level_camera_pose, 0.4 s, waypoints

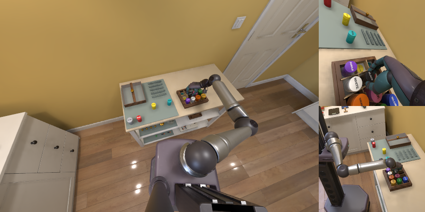R 273 745 576, -2 100 -2, -88 -1 48, 28, tips 15 24 124, 24 67 126, 6 66 125, -10 43 56, -22 42 50. Base. Camera 812, 0 86 52, 100 0 0
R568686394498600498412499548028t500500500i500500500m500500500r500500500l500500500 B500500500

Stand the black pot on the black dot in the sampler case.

R568686394498600498412499548045t501491500i499510500m500510500r500497503l501499503
